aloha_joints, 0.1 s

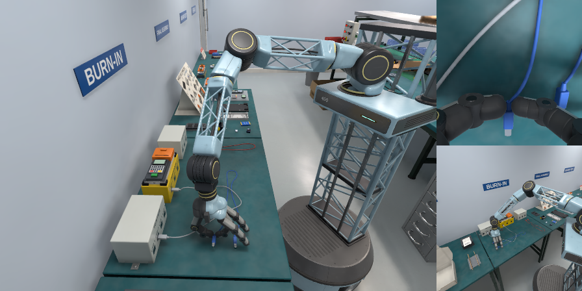R joints 27 80 52 86 -64 47 -104, 779 120 21, -3 17 -99, -85 52 11, 5, tips 0 -15 158, 30 110 167, 0 12 160, -30 110 167. Torso joints 659. Base. Camera 990 620 756, -35 -76 -55, -90 43 -2
[0.466, 1.394, 0.903, 1.508, -1.125, 0.828, -1.811, 0.03, 0.000, -0.015, 0.158, 0.030, 0.110, 0.167, 0.000, 0.012, 0.160, -0.030, 0.110, 0.167, 0.659, 0.000, 0.000, 0.000]

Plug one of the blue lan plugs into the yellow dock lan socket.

[0.491, 1.397, 0.893, 1.563, -1.147, 0.755, -1.782, 0.00, 0.000, -0.015, 0.157, 0.030, 0.110, 0.167, 0.000, 0.009, 0.158, -0.030, 0.110, 0.167, 0.659, 0.000, 0.000, 0.000]
